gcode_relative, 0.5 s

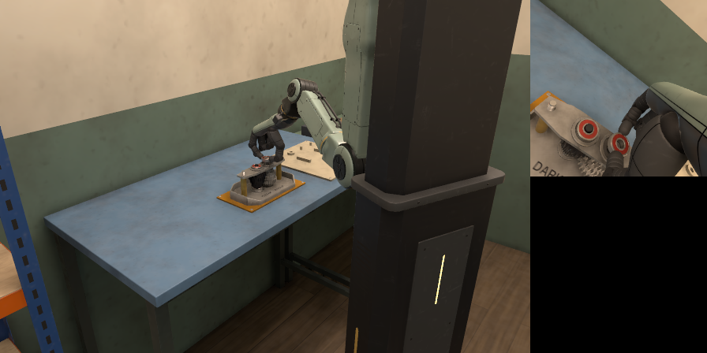R 511 28 88, 0 0 -100, 92 40 0, 15, tips 23 33 129, 24 78 131, 8 55 76, -13 51 67. Base. Camera -642 552 593, 83 -37 -40, -42 -91 -2

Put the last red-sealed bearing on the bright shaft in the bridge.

G91 G1 X-0.4 Y-0.3 Z-9.5 A0.0 B0.0 C0.0 S0.0
